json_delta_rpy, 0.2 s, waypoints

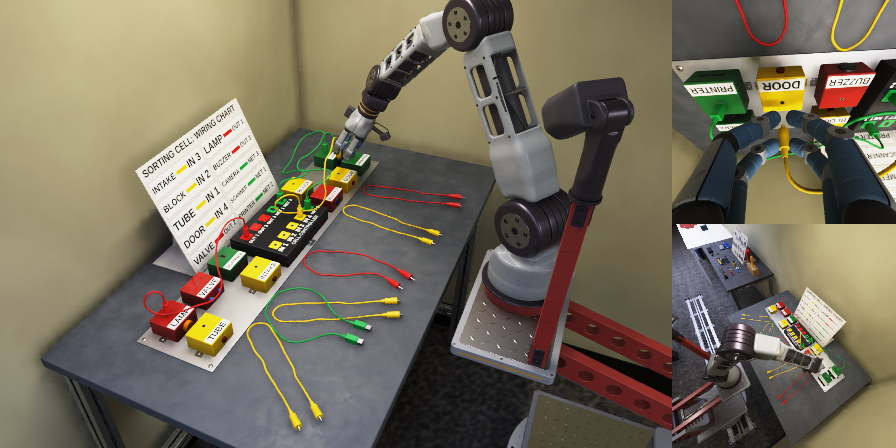R 867 -276 123, 44 4 -90, 1 100 5, 5, tips 18 -11 147, 18 10 147, -18 12 147, -18 -12 147. Base. Camera 270 1028 930, 35 -72 -60, -91 -42 -2

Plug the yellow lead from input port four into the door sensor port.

{"arm": {"position": {"x": 0.0, "y": 0.0, "z": -12.0}, "rotation": {"roll": 0.0, "pitch": -0.1, "yaw": 0.0}, "index": {"index_x": 0.0, "index_y": 0.6, "index_z": -0.2}, "middle": {"middle_x": 0.0, "middle_y": -24.0, "middle_z": -11.0}, "ring": {"ring_x": 0.0, "ring_y": 24.0, "ring_z": -12.0}}, "base": {"forward": 0.0, "left": 0.1, "turn_left": 0.0}}
